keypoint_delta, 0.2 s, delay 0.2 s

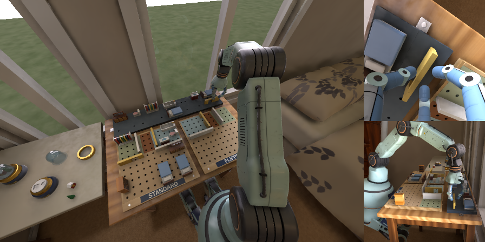R 227 547 630, 0 100 0, 39 0 -92, 30, tips 0 -23 147, 20 11 146, -20 12 147. Base. Camera 602, 0 80 60, 100 0 0

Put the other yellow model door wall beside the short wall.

R502500499497500504501500496t500500500i500500500m500500500 B500500500
